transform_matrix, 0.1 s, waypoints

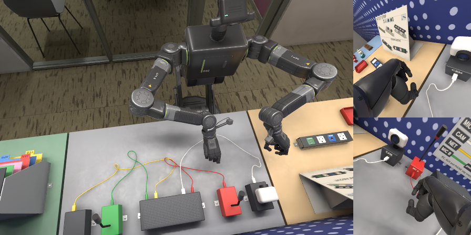R 516 -61 885, 11 15 -98, 99 0 11, 4, tips 17 33 106, 18 61 108, 6 43 74, -10 40 66, -21 39 60. L 552 196 953, 19 -12 -97, -55 -84 -1, 8, tips 18 -31 106, 18 -64 108, 6 -43 74, -10 -40 66, -22 -39 59. Base. Camera 747 -310 1851, -44 8 -90, 14 99 2
right matrix: -0.017 0.994 0.112 0.516 0.988 -0.001 0.155 -0.061 0.154 0.113 -0.982 0.885; gripper: 0.004; thumb: 0.017 0.033 0.106; index: 0.018 0.061 0.108; middle: 0.006 0.043 0.074; ring: -0.010 0.040 0.066; little: -0.021 0.039 0.060
left matrix: 0.814 -0.547 0.195 0.552 -0.534 -0.837 -0.119 0.196 0.228 -0.007 -0.974 0.953; gripper: 0.008; thumb: 0.018 -0.031 0.106; index: 0.018 -0.064 0.108; middle: 0.006 -0.043 0.074; ring: -0.010 -0.040 0.066; little: -0.022 -0.039 0.059
base: 0.000 0.000 0.000

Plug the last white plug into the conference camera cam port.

right matrix: -0.016 0.994 0.112 0.516 0.988 -0.001 0.154 -0.061 0.153 0.113 -0.982 0.885; thumb: 0.017 0.032 0.106; middle: 0.006 0.043 0.075; ring: -0.010 0.041 0.066
left matrix: 0.622 -0.764 0.171 0.517 -0.738 -0.645 -0.196 0.241 0.260 -0.004 -0.965 0.982; thumb: 0.018 -0.030 0.107; index: 0.017 -0.063 0.108; little: -0.021 -0.039 0.059
